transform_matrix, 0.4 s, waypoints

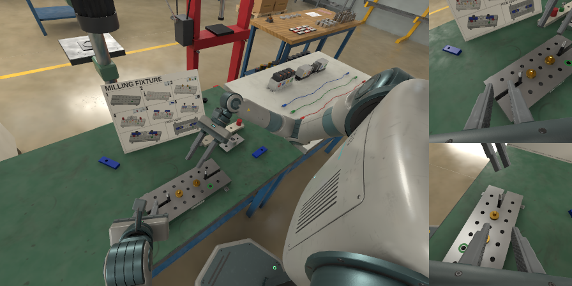R 471 -109 993, 9 72 -68, 99 -12 1, 43. L 479 113 992, 48 -54 -69, -75 -66 0, 28. Camera 220 255 1603, 29 -60 -75, -84 -54 10
right matrix: 0.078 0.993 0.091 0.471 0.680 -0.120 0.724 -0.109 0.729 0.005 -0.684 0.993; gripper: 0.043
left matrix: 0.458 -0.749 0.479 0.479 -0.514 -0.663 -0.544 0.113 0.725 0.003 -0.689 0.992; gripper: 0.028

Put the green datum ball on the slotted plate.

right matrix: 0.378 0.819 0.432 0.482 0.542 -0.574 0.613 -0.276 0.750 0.002 -0.661 0.987
left matrix: 0.459 -0.748 0.480 0.479 -0.515 -0.664 -0.542 0.113 0.724 0.002 -0.690 0.992
